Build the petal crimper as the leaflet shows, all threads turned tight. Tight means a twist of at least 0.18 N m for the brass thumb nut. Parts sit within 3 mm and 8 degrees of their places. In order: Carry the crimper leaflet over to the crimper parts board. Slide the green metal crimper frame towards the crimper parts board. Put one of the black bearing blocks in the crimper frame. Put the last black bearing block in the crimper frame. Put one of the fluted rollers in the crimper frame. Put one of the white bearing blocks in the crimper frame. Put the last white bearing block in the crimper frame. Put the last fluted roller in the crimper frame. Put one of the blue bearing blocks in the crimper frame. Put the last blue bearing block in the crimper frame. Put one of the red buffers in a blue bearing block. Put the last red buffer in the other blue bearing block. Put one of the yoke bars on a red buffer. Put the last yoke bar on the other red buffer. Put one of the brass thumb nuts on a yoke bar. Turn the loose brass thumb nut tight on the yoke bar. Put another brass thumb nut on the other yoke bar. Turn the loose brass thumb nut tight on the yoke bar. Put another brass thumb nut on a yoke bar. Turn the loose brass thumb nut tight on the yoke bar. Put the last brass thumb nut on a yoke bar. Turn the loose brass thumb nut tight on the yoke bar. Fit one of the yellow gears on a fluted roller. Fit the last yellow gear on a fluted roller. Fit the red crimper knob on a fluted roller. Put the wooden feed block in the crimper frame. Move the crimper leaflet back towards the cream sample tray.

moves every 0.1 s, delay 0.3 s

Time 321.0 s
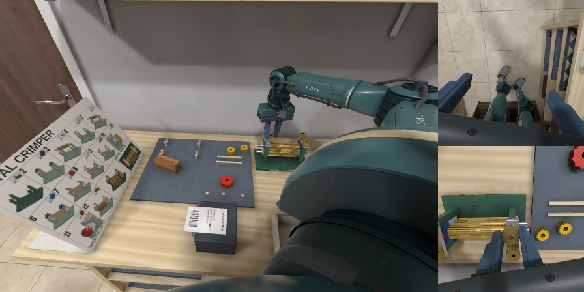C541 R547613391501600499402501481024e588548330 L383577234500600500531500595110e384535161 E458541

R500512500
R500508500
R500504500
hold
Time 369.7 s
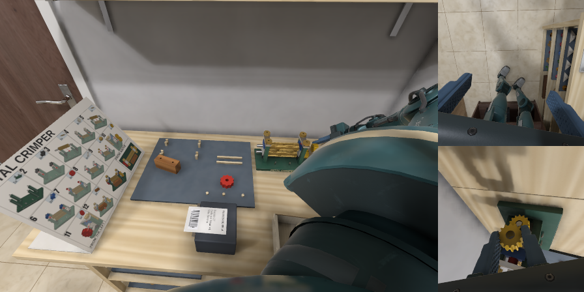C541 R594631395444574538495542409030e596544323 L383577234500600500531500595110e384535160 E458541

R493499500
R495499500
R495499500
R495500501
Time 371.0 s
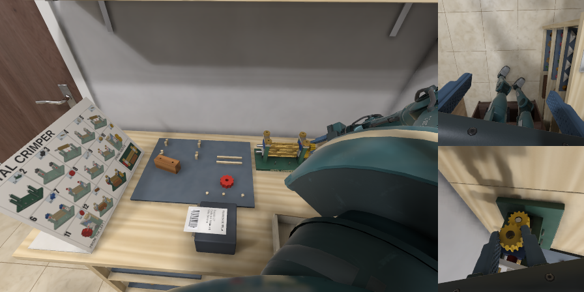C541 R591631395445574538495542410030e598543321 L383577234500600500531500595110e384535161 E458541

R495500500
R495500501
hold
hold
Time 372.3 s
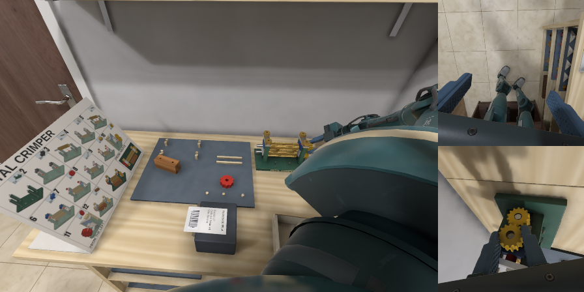C541 R588631395444574538495542410030e598542321 L383577234500600500531500595110e384535160 E458541

hold
hold
hold
R499500500500500500511
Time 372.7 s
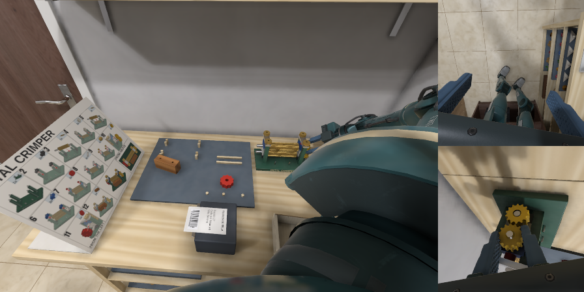C541 R586631395445574538495542410030e598542320 L383577234500600500531500595110e384535160 E458541

hold
hold
hold
hold
hold
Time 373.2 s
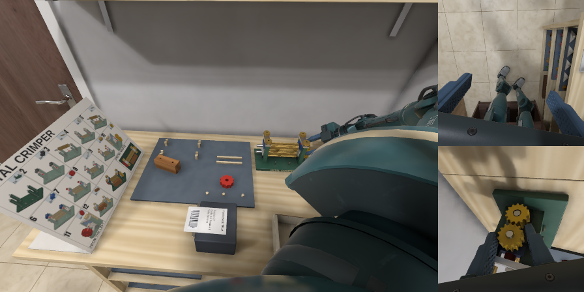C541 R586631396445574538495542410041e598542320 L383577234500600500531500595110e384535161 E458541

R508500500
R515500499500500500478
R517504499
R512508499
R506513500
R501517500e488515510
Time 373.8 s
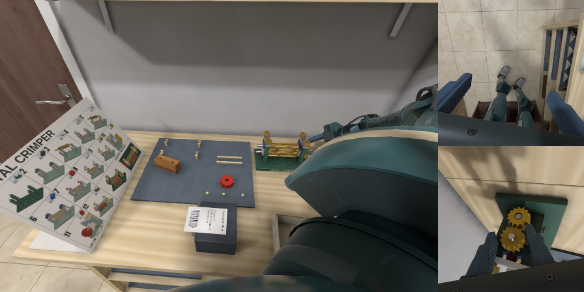C541 R589631395445574538495542409039e598542321 L383577234500600500531500595110e384535160 E458541

R499516500e491514507
R499513499e495511504
R496506500500500500500
R495502500
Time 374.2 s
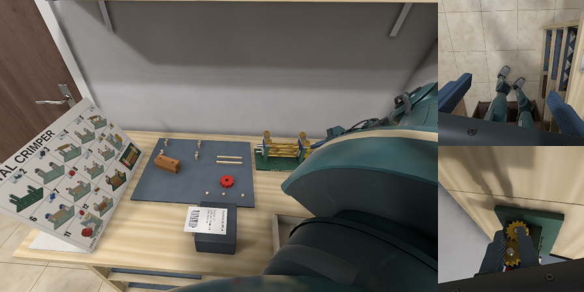C541 R593635395444574538495542409019e593547326 L383577234500600500531500595110e384536161 E458541

R495500501
R496500501
hold
R497500500
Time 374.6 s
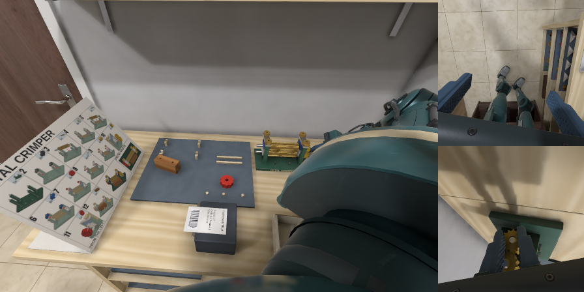C541 R591640395444574537495542409019e592549327 L383577234500600500531500595110e384535160 E458541

hold
hold
hold
hold
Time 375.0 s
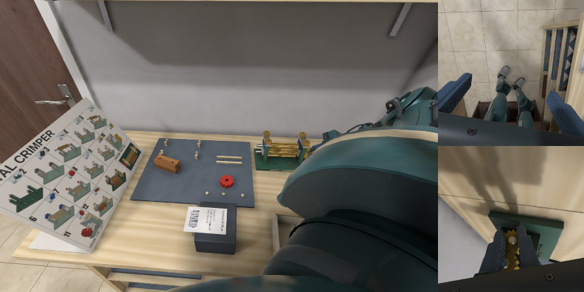C541 R591640395445575538495542409019e592549326 L383577234500600500531500595110e384535161 E458541

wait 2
R507495500500500501540
R515488499500499500540
R511476497500499499540
R501464496499499498540
R492459494499497496500e528469470
R485460493499495493500e524472467
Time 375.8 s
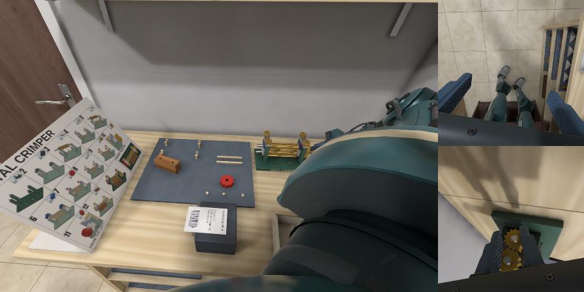C541 R593638395444574538495542409026e592549326 L383577234500600500531500595110e384535160 E458541

R479462491499493490500
R470469488500490485500
R459480484500487481500
R451492482502484478500
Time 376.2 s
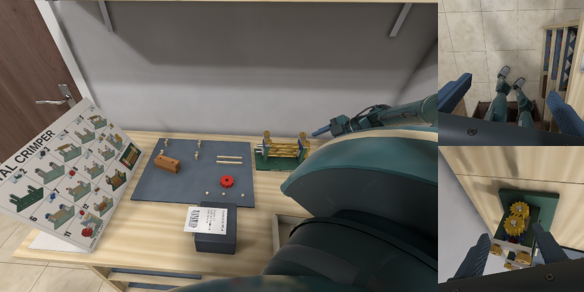C541 R591622393448578534501541409067e603536315 L383577234500600500531500595110e384535161 E458541

R450502481504483476500
R450507482505484477500e483478515
R452509483505485479500
R455510484505485480500
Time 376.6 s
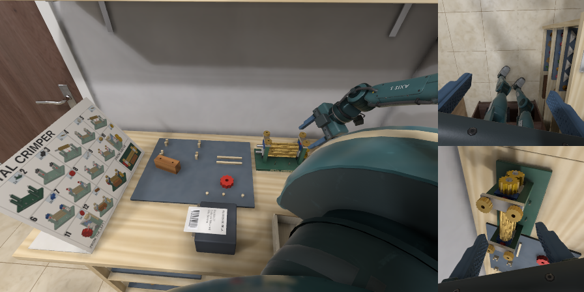C541 R575612387465589528529538412071e604522309 L383577234500600500531500595110e384536161 E458541

R458512485506486481500
R458514487508487482500
R456517487511487482500
R454520487513486481500
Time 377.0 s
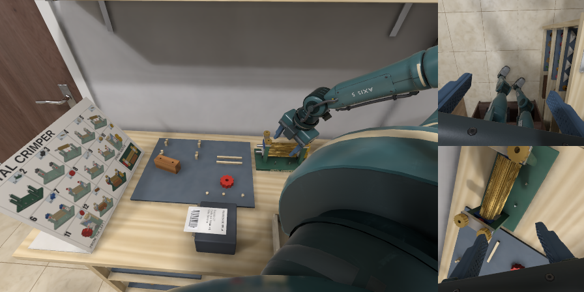C541 R554615379488595529560530426071e596515317 L383577234500600500531500595110e384535161 E458541

R452522487514485481500e484598514
R451522487514485480500e469596510
R455517489513486483500
R470512491509491488500
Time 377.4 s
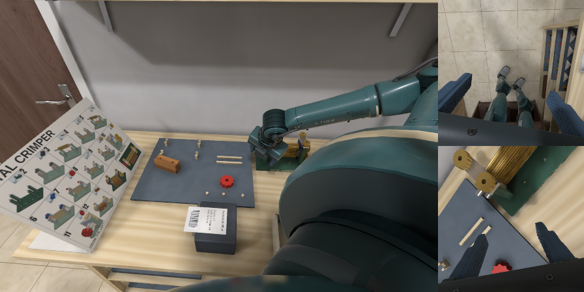C541 R535623372506590542581520444071e594539325 L383577234500600500531500595110e384535161 E458541

R481509494506494492500
R483508495505494493500e479508510
R482508495505494493500e474491521
R484509496505495494500e473486522
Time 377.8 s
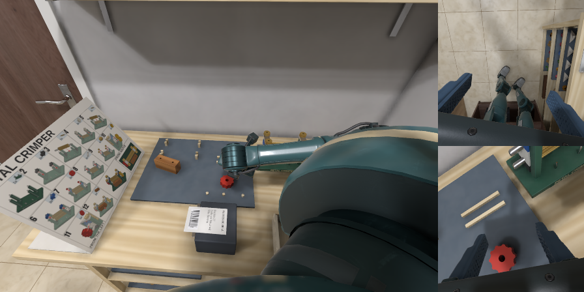C541 R517630368517578560593508464071e581571328 L383577234500600500531500595110e384535160 E458541

R488514496503497496500e477493515
R493515497e483497509
R496510498e491498505
Re498499501
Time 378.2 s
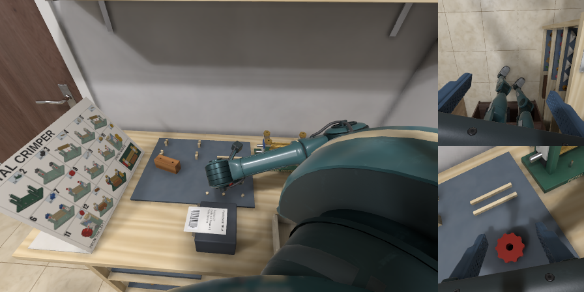C541 R510633366519572566596502471071e570570335 L383577234500600500531500595110e384535160 E458541

hold
hold
R500507501500499500500e497499502
R499515502e493500503
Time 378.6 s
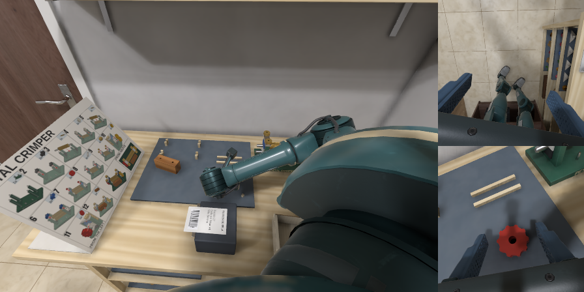C541 R507637365519571568596500473071e566570337 L383577234500600500531500595110e384535160 E458541

R499517502e492501503
R500514500e492500503
R500508500
hold
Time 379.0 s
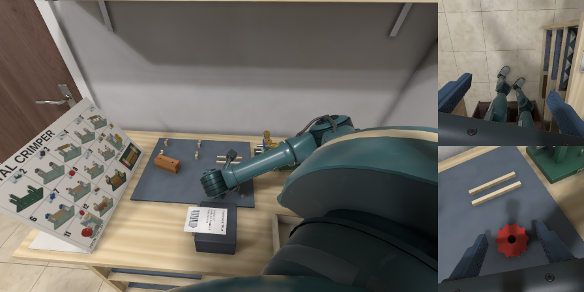C541 R507639365519571568596500474071e564569338 L383577234500600500531500595110e384535161 E458541

hold
R500500499500500500460
R500500499500500500460
R500500500500500500460
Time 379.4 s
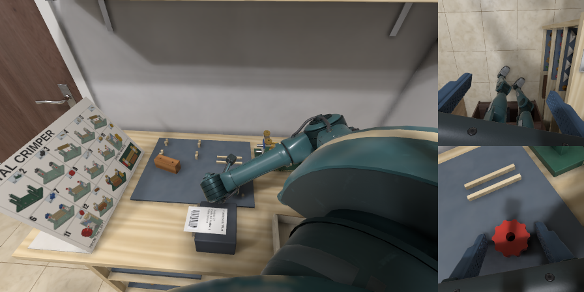C541 R507644365519571568596500474071e562569338 L383577234500600500531500595110e384535161 E458541

R500500500500500500460
R500500500500500500460
R500500500500500500490
R500500500500500500490
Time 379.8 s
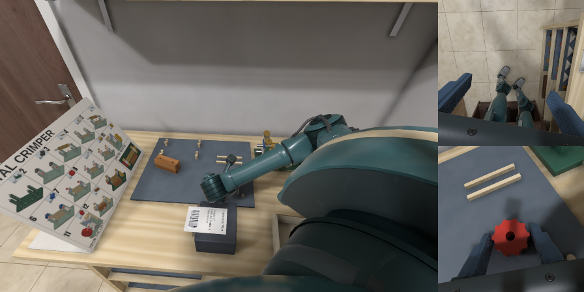C541 R507644365519571568596500474056e562569338 L383577234500600500531500595110e384535161 E458541

R500500500500500500490
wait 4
R501489501499499500500
R501479504497497500500
R502481508491490500500
R503491511483482499500
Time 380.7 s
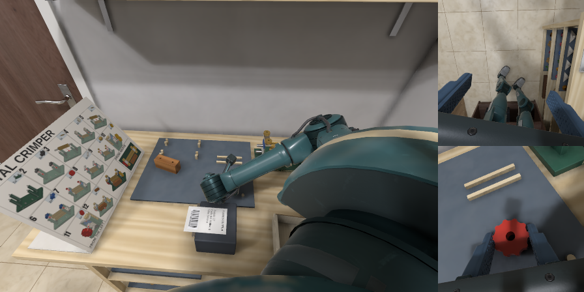C541 R507644365518571568597500474048e562569338 L383577234500600500531500595110e384535161 E458541

R505496513479477499500
R506497513478476500500
R506496513478476501500
R506495513478476500500
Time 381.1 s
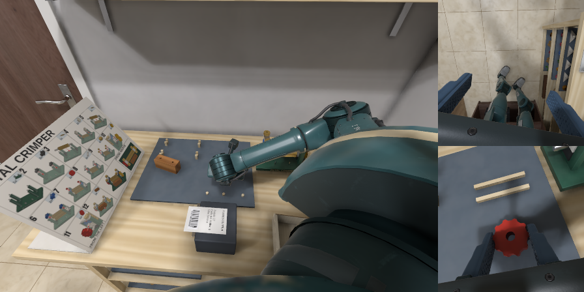C541 R508637369508582557600496493048e570561338 L383577234500600500531500595110e384535161 E458541

R507495513480477496500
R508496512481477492500
R509496511481476489500
R510495511481476489500
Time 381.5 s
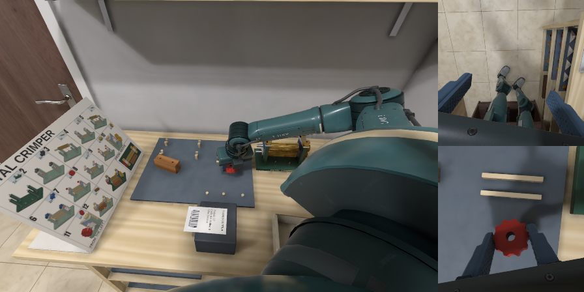C541 R511636375493596528596498529048e579552336 L383577234500600500531500595110e384535161 E458541

R510495510482476489500
R510495510482476488500
R511496514485478488500e466503511
R513497517488481488500e463502511
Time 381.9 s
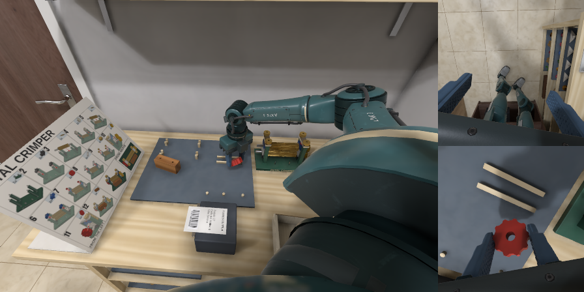C541 R516634380504600499580497560048e573553339 L383577234500600500531500595110e384535160 E458541

R514498517491480485500
R513499514493478482500
R513499515493476480500
R514499517493476480500
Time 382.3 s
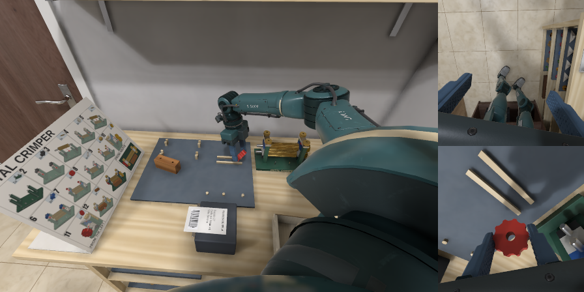C541 R521632387525595483557500582048e558555344 L383577234500600500531500595110e384536160 E458541

R513499517493476480500
R513498515494477481500
R514498512496484486500
R515500509498493493500
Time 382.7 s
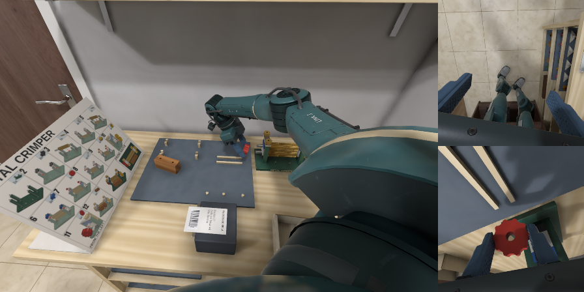C541 R526632393553584486529497596048e540557346 L383577234500600500531500595110e384535160 E458541

R510501505
R504501502500499500500
R501500500
hold
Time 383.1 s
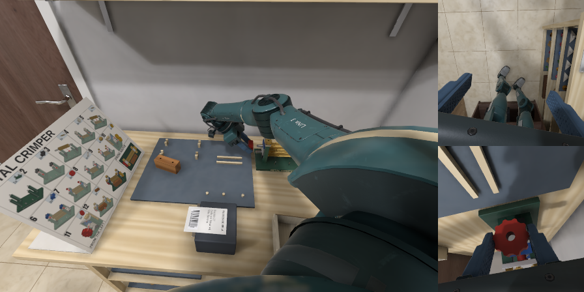C541 R532631398571570495506501600048e531560345 L383577234500600500531500595110e384535160 E458541

hold
R504499501
R508498501
R509498501
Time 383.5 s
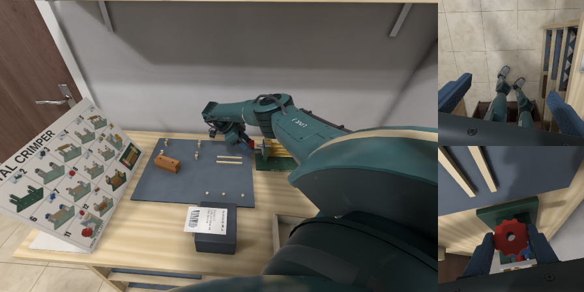C541 R532631399571570496505501600048e532560345 L383577234500600500531500595110e384535161 E458541

R507499500
R506499500
R506500500
R504500500
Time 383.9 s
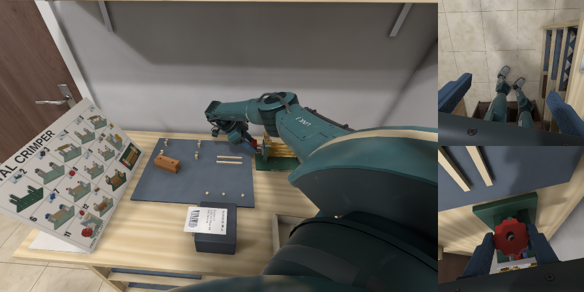C541 R535631399571570496505501600048e535560346 L383577234500600500531500595110e384535160 E458541

hold
hold
R505500499
R510500499
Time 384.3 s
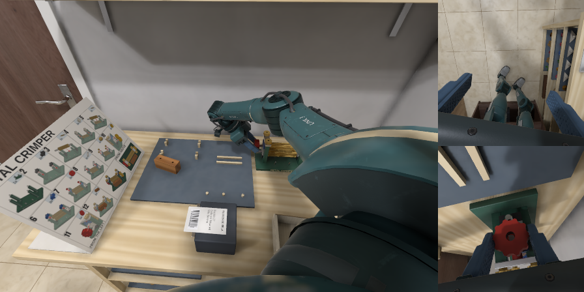C541 R537631399571570496505501600048e537559346 L383577234500600500531500595110e384536160 E458541

R511500500
R507500500
R503500500
hold
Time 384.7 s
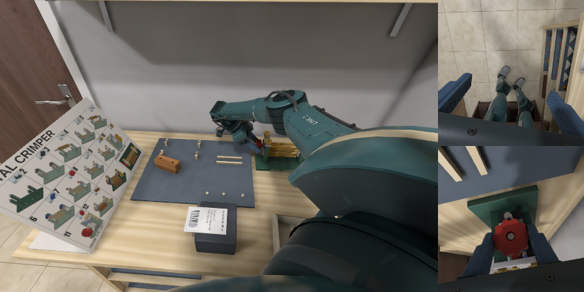C541 R540631399571570496505501600048e539559346 L383577234500600500531500595110e384536160 E458541

hold
R500500500500500500511
hold
hold
hold
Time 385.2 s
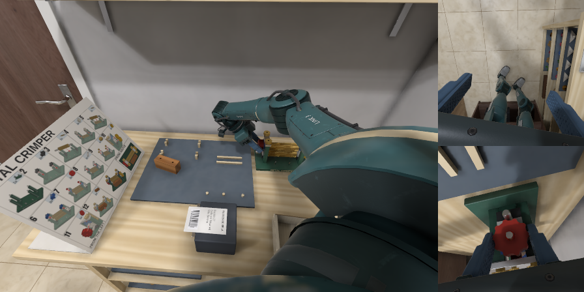C541 R541631399571570496505501600048e541558346 L383577234500600500531500595110e384535160 E458541

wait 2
R486500499500498501540
R469499498499494502540
R453498495497486505540
R443498491495479508540
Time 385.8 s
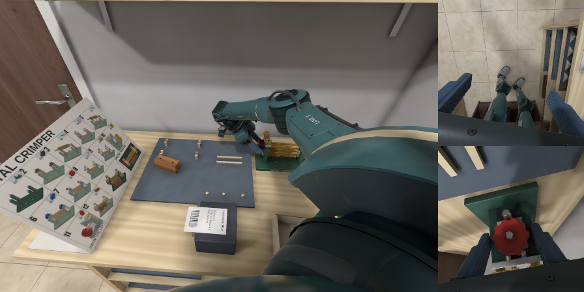C541 R541631399571570496505501600059e541558346 L383577234500600500531500595110e384535160 E458541

R437498489494475509500
R435499488494474510500
R435499487494474510500
R434498487494474510500
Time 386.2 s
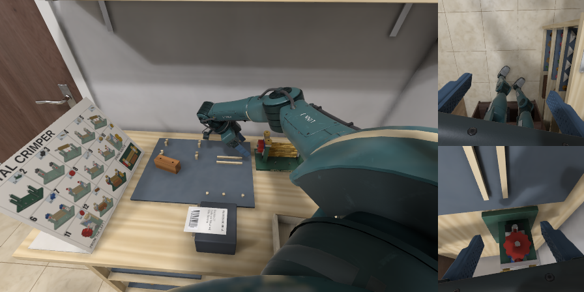C541 R523630396565575506486505599088e537557346 L383577234500600500531500595110e384535160 E458541

R434498487494475510500
R434498486493474510500
R434498486493474510500
R434498486494474511500
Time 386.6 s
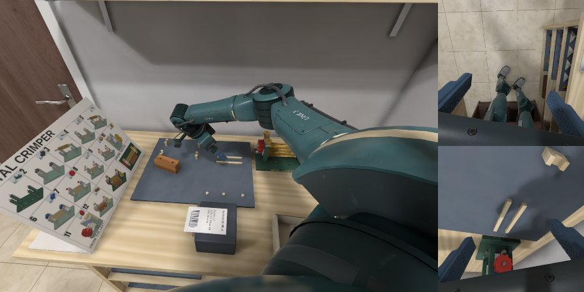C541 R495630391548585521448508585110e530555346 L383577234500600500531500595110e384535160 E458541

R437498486494475510500
R443500487495477509500
R460506490497484507500
R479512494498492504500
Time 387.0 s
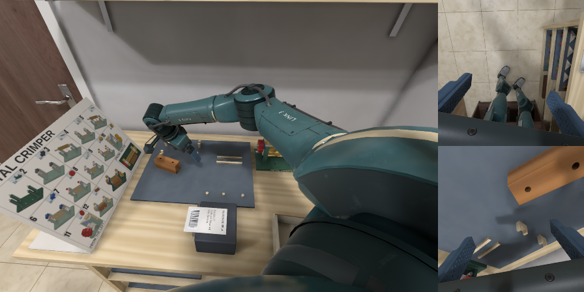C541 R466629384526593527419506558110e519555344 L383577234500600500531500595110e384535161 E458541

R492509498
hold
hold
R501500501
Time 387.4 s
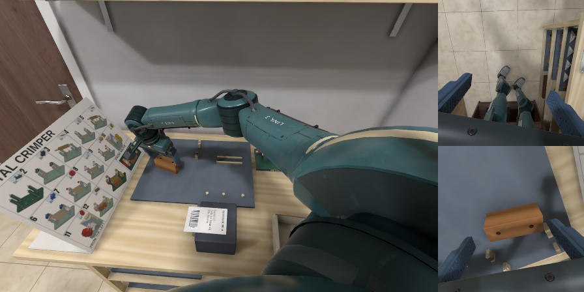C541 R448631380510596525407500536110e510557341 L383577234500600500531500595110e384535161 E458541

hold
R501501501
R502507505
R504513509500501499500
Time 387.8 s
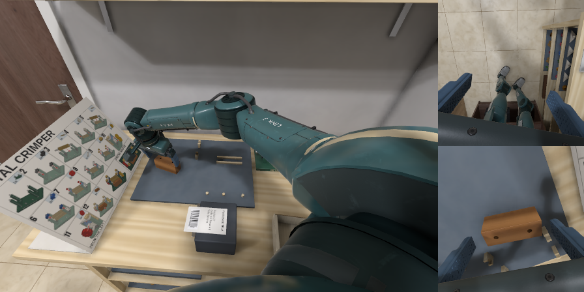C541 R448632380510596525407500536110e509557340 L383577234500600500531500595110e384535161 E458541

R503517507
R501516502
R500510500
hold
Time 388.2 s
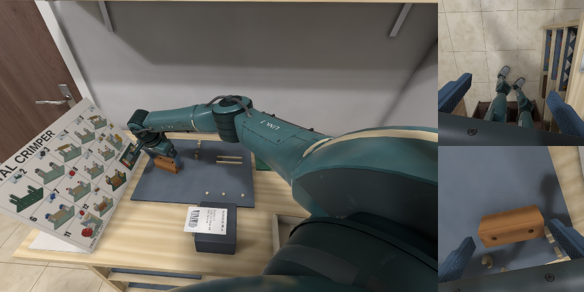C541 R448635382510596525407500537110e508559339 L383577234500600500531500595110e384536161 E458541

hold
R500500500501500500460
R500500500501500500460
R500499500500500500460
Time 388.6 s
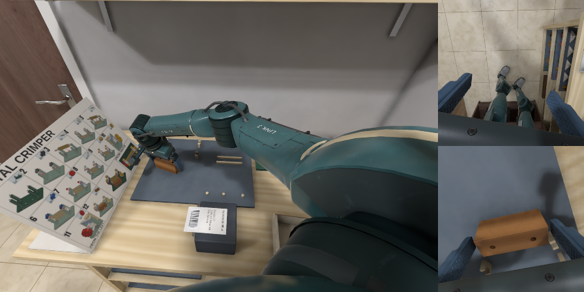C541 R449639383511596525407501537110e507561338 L383577234500600500531500595110e384535160 E458541

R500499500500500500460
R500500501500500500490
R500500500500500500490
R500500500500500500490
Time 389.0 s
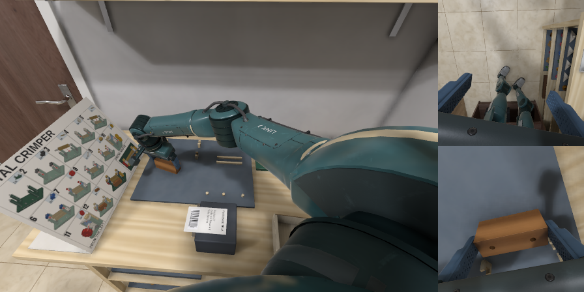C541 R449639383511596526407500537096e507561338 L383577234500600500531500595110e384535160 E458541

hold
hold
hold
hold
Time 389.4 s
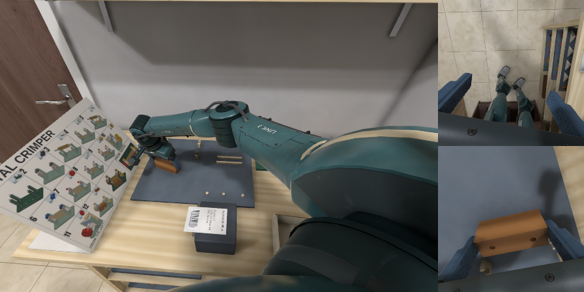C541 R449639383511596526407500537095e507561338 L383577234500600500531500595110e384535160 E458541

hold
R503487499
R510474499500499500500
R529472500500498500500
R548477499499496500500
R558480499499495500500
R561480498499495500500
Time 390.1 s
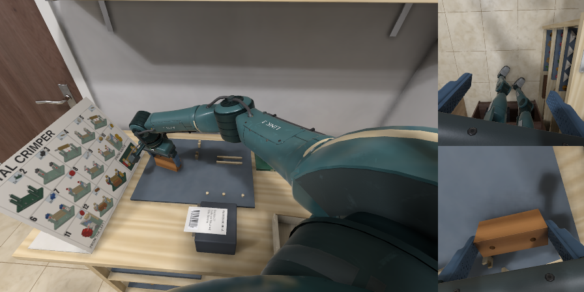C541 R451634382510596526407500536095e511558341 L383577234500600500531500595110e384535160 E458541

R561480498499495500500
R561481498499495500500
R561481498500495499500
R561481498500495499500
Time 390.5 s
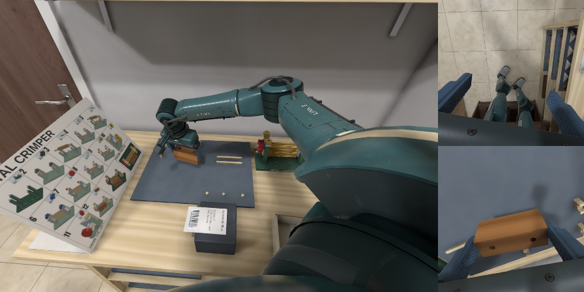C541 R470626382508596526405500531095e538551347 L383577234500600500531500595110e384535160 E458541

R562480498499495500500
R562480498499496500500
R561481497500496500500
R561482497500495500500
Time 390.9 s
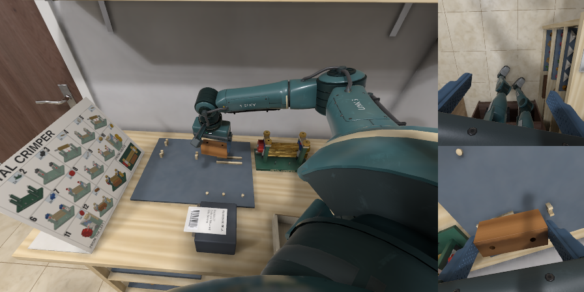C541 R499616381506596526403500522095e565545343 L383577234500600500531500595110e384535160 E458541

R561484498499495499500
R562488498499495499500
R562497497499495500500e535497460
R561507497500495500500e530499461
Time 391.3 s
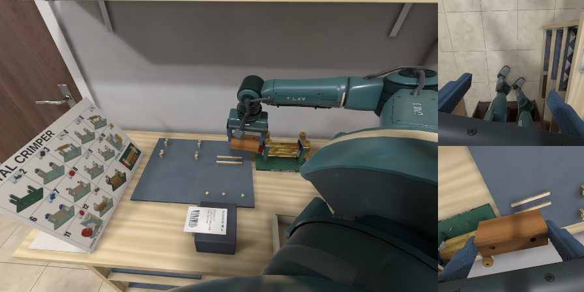C541 R526608380504596526401500515095e589541330 L383577234500600500531500595110e384535160 E458541

R549525498500496500500e519500473
R535543500500497499500e508500490
R521553503
R512550507
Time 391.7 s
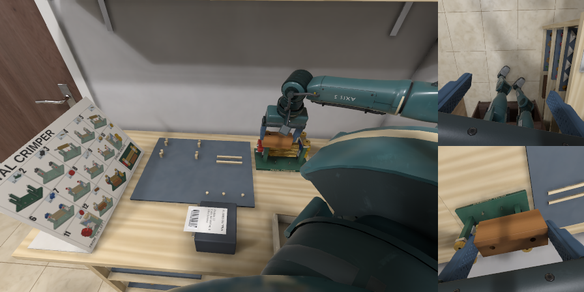C541 R552606379502597525400500508095e604539313 L383576234500600500531500595110e384535161 E458541

R505533513
R502516518
R500505513
hold
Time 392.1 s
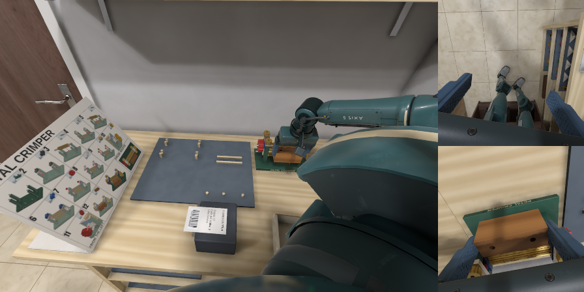C541 R562624379502597525400501505095e604540313 L383577234500600500531500595110e384535160 E458541

hold
hold
R499505501501500500500
R498511503502499501500
